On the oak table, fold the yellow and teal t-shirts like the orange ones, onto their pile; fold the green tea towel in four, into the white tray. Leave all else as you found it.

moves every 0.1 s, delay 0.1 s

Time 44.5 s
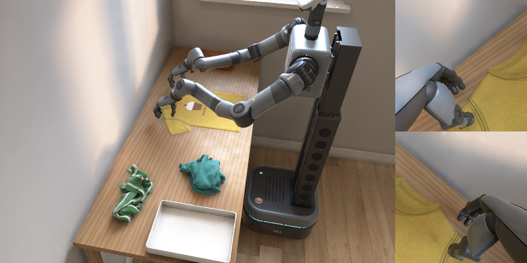C543 R478798677500600500401500517049t517514624i526579625m506580625r484580621e588757701 L466798612500600500598500482050t517486624i527420625m506420625r484420621e556745544

R500506500 L500506500
R500510500 L500510500
R500511500 L500511500
R500509500 L500509500
R500506500 L501506500
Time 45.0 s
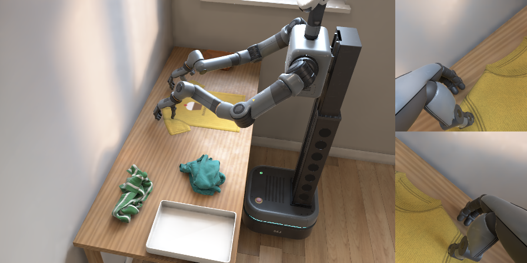C543 R478802677500600500401500517049t517514624i527579625m506580625r484580621e588758700 L466803612500600500598500483050t517486624i527420625m506420625r484420621e556746545

R500503500 L501503500
R501502499 L500502500
R501502500 L500502500
R500503500 L500503501
R500503500 L500503500
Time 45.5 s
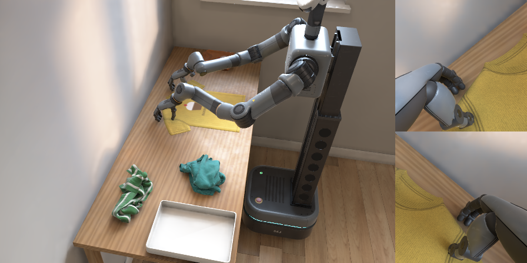C543 R478804677500600500401500517049t517514624i527579625m506580625r484580621e588759699 L466804612500600500598500483050t517486624i527420625m506420625r484420621e556747545

R500503500 L500503500
R500504500
Rt500499500
hold
L500504500
R500504501t500502500i500499500m500499500r500495500 Lt501498500i500501500m500501500r500505500
Rt501508500i500496500m500498500r501494500 Lt501492499i500504499m500502499r501506500
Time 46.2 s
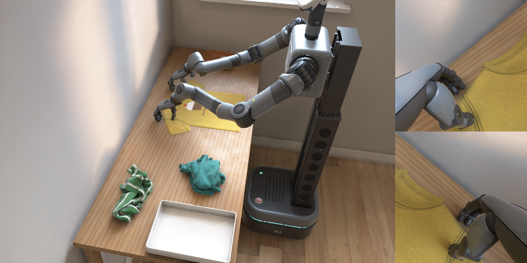C543 R478804677500600500401500517049t517514623i527579625m506580625r484580621e588759699 L466804612500600500598500482050t516486624i527420625m506420625r484420621e556747546

Rt500503500i500499500m500499500r500496500 Lt501497500i500502500m500501500r500504500
Rt501509499i500496499m500497499r500497500 Lt501490500i500505500m500503500r500503500
Rt501500500i500499500m500499500r500499500 Lt500500501i500500501m500500501r500501500
Rt501508499i500495500m500497500r500497500 Lt501492499i500504499m500502499r500503500
Rt501515497i499492499m500496499r500497500 Lt501500500i500500499m500502500r500499500
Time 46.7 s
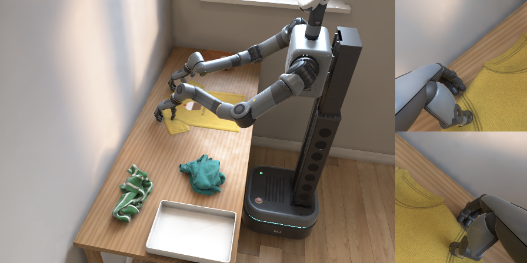C543 R478804677500600500401500517042t517518623i526576624m506578624r485574621e588759699 L466804612500600500598500482042t516482624i526425625m506422625r485426621e556747546

Rt501519497i499490499m500494499r500497500 L499504499i500500499
R499504501t502520496i499489498m500493499r500497500 Lt500501500i500499500r500501500
Rt501510498r500496500 Lt501492499i500504500r500504500
Rt500502500i500497500m500496500r501494500 Lt501482497i499509499m500503499
R500504500t499495502r501494500 Lt502475494i499513498m500506498
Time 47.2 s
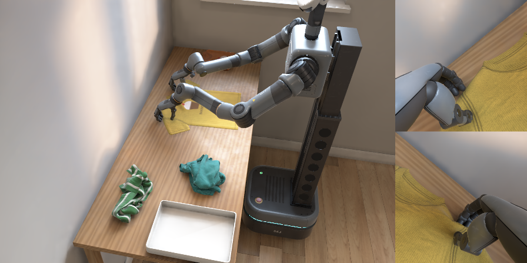C543 R478805677500600500401500517012t519538620i525563623m506570623r485570621e588759699 L466804612500600500598500482040t517481623i526426624m506424625r485427621e556747546

Rt499494502i500502501m500498501 Lt502482496m500506499r500502500
Rt499493502r500497500 Lt501494499i500505500r500504500
Rt499493502r500498500 L499502500t500504502i500500501r500505500
Rt499494502i500502501r500498500 L500503500t499506503m500502501r500505500
Rt499494502i500502501 Lt499507502i500498501r500504500
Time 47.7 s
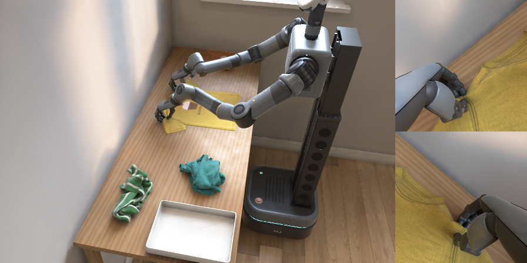C543 R477805677499600500401499517014t518535621i525563623m506568624r486563621e588759699 L466805612499600500598501482010t518461620i525438623m506430623r486433621e556747546

L500504500t499506502r500503500
Rt499494502 Lt499506502i500498501r500501500
Rt499493502i500504501m500502501r500504500 Lt499508502i500496501m500499500r500497500
Rt499491502i501506501m500503501r499508500 Lt499512502i501494501m500498500r499494500
R500505501t500490501m500503500r499508500 L500504499t499512502i501493501m500497500r499493500
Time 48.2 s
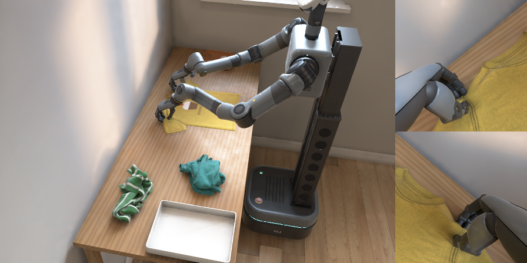C543 R478805677499600500401499517019t517532622i525566625m506568625r486564621e588759699 L466804612499600500598501482016t517466622i525435624m506431624r486435621e556747546

R500505501t500490501i500505500 Lt500513502i501494501
Rt500490501 Lt500511502i500495501
R501504501t500491501i500503500r500501500 Lt500511501i500497500
Rt500491501i500502500 Lt500510501i500498500
Rt500500501i500499500r500495500 L500504499t500502501i500502500r500504500
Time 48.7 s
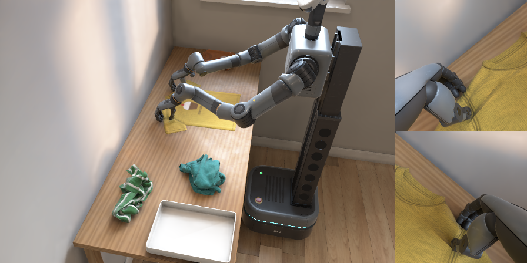C543 R478804677500600500401500517031t517523623i526572625m506571624r485571621e588759699 L466804612499600500598501482031t517476623i526428625m506429624r485429621e556747546

Rt500511499i499493499m500497500 Lt500492499i499506499m500501500r501506500
R500505500t501520495i499488497m500495498 Lt501481496i499512497m500504499
Rt502525492i499486496m500493498r500498500 Lt502473492i499515496m500507498
R499504501t502521493i499488497m500493498r500497500 L499503500t503473490i499514496m500508498
Rt501510497i500494499 Lt502484494m500506499r500502500
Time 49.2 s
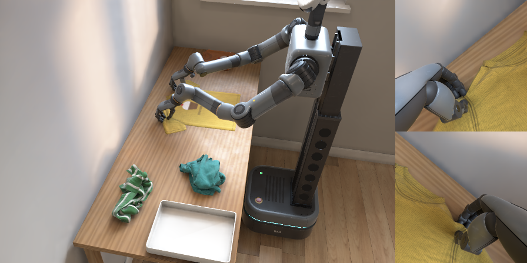C543 R478805677500600500401500517003t518543618i525560622m506565622r486566621e588759699 L466805612500600500598500483004t518458619i525440622m506434623r486435621e557747546

Rt501503500i500496500m500497500r500496500 L500502500t501494499i500506499r500504500
R500503501t500499501i500498500m500499501r500496500 Lt501502502i500504500m500501501r500504500
Rt500497502i500499500r500496500 L500503500t500505503i500502500r500504500
R500504501t499495502m500500501r500497500 Lt500506503i500501500r500504500
Rt500494503i500501501 L500504500t499506503i500500501
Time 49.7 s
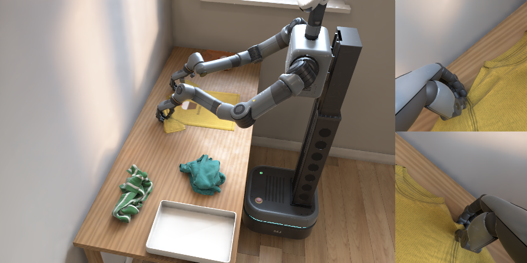C543 R478805677500600500401499517002t518541620i525559623m506562623r486560621e588759699 L466805612499600500598501483001t518457620i525441623m506437623r486440621e557747546

Rt499494502i500502501m500501501 Lt499507503i500499501m500500501
Rt500494502 Li500498501
Rt499493502i500503501m500501501r500502500 L500505500t500508502i500497501m500499501r500497500
Rt499491502i500504501m500502501r500505500 Lt500511502i500495501r500495500
Rt499491502r500505500 Lt499511502m500498500r499494500
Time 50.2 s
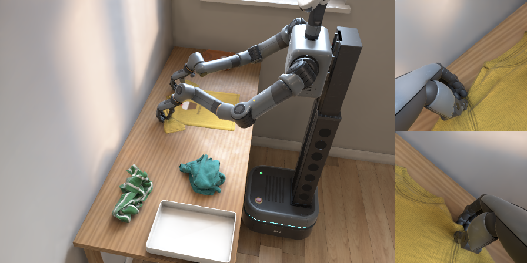C543 R478805677499600500401499517007t518538621i525561624m506562624r486560621e588759699 L466805612499600500598501483005t517460621i525441624m506437624r486440621e556747546

Rt499490503i500503501 L500505500t499512502i500495501m500499500
Rt499490503i500503501m500502501 Lt499511502i500496501
Rt500497501i500501500m500499500r500496500 L500504499t500503501i500499500r500505500
R500505501t501505499i500496499m500497499r501494500 Lt501495499i500504499m500502499r501506500
Rt501510497i499492498m500495498 Lt501486497i499509498m500504499
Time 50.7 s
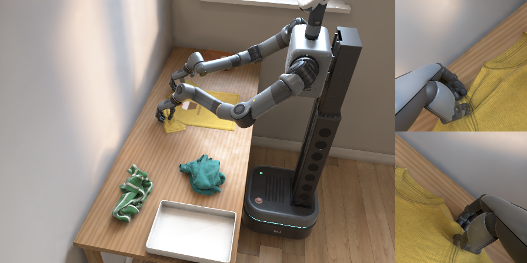C543 R478804677500600500401500517012t517534623i525563624m506563625r486561621e588759699 L466804612499600500598501482014t517467622i525437624m506436624r486439621e556747546

Rt501510497 Lt502481494i499511497m500506498
R499504500t502515494i499491497m500495498 Lt503476489i499514494m500507497
Rt502516493i499491496m500495498r500499500 Lt502481491i499512495m500507497r500502500
Rt502514495i499491497 Lt502486494i499510496m500504499
Rm500496499r500499500 L500503500t502492497i499507498
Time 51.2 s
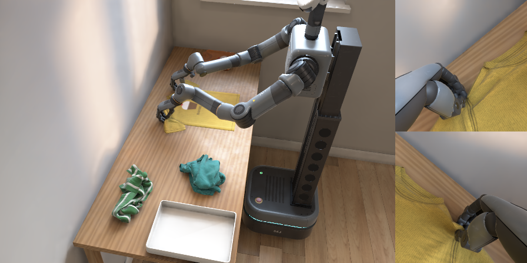C543 R478805677500600500401500517000t518543620i525558623m506559623r486557621e588759699 L466805612499600500598501482000t517452618i524445622m506441622r487443621e557747546

R500504500t501512495i499492497r500499500 Lt502494498i499506498r500502500
Rt501510496i499492497r500498500 Lt501497500i500505499m500502500r500502500
Rt502514494i499490496m500494498 L499504500t502494498i499507498m500503500
Rt502515493i499489496 Lm500504499
Rt503522489i499485494m500492497 Lt503484492i499513495m500507498r500502500
Rt503524488i499484494m500492497 Lt504480489i499515493m500508497
Rt503524487i499483493 Lt504479489i499516493
